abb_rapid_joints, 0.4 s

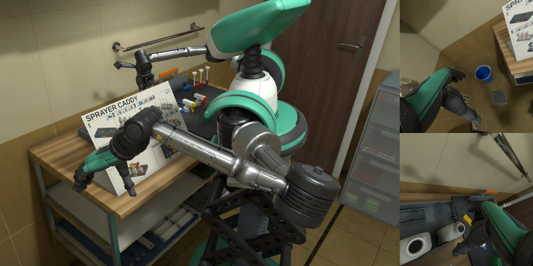R joints 100 51 -94 96 56 -103 109, 556 -309 162, -2 -2 -100, 39 -92 2, 71, tips 15 -12 123, 15 104 124, 6 45 77, -10 40 66, -21 40 59. L joints 90 131 -62 133 105 -66 7, 302 438 282, -1 0 -100, -100 0 1, 96, tips 15 12 123, 21 -106 124, 4 -106 125, -12 -107 122, -28 -104 102. Torso joints 243. Base. Camera -43 959 797, 21 -83 -52, -96 -27 4
T_ROB_R: MoveAbsJ [99.9,50.5,-94.2,96.4,56.5,-102.9,109.1], vmax, fine, tool0;
T_ROB_R: g_MoveTo 71.1;
T_ROB_R: Set_thumb [14.6,-11.7,123.1];
T_ROB_R: Set_index [15.2,103.8,124.4];
T_ROB_R: Set_middle [6.1,44.9,77.3];
T_ROB_R: Set_ring [-9.8,40.3,66.1];
T_ROB_R: Set_little [-21.0,39.6,59.4];
T_ROB_L: MoveAbsJ [89.8,130.6,-61.8,133.5,105.4,-66.3,6.5], vmax, fine, tool0;
T_ROB_L: g_MoveTo 96.0;
T_ROB_L: Set_thumb [15.1,12.0,123.1];
T_ROB_L: Set_index [21.1,-105.7,124.2];
T_ROB_L: Set_middle [4.0,-106.2,125.3];
T_ROB_L: Set_ring [-12.5,-106.9,121.5];
T_ROB_L: Set_little [-28.1,-104.4,102.2];
Set_torso [242.7];
Set_base [0.0,0.0,0.0];

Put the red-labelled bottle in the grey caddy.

T_ROB_R: MoveAbsJ [99.5,54.5,-94.6,96.6,54.2,-96.5,101.1], vmax, fine, tool0;
T_ROB_R: g_MoveTo 55.3;
T_ROB_R: Set_thumb [14.8,-0.7,124.2];
T_ROB_R: Set_index [15.1,91.0,125.6];
T_ROB_R: Set_middle [6.6,43.9,74.2];
T_ROB_R: Set_ring [-9.8,40.3,65.7];
T_ROB_R: Set_little [-20.8,39.6,59.5];
T_ROB_L: MoveAbsJ [89.8,130.6,-61.7,133.6,105.3,-66.3,6.6], vmax, fine, tool0;
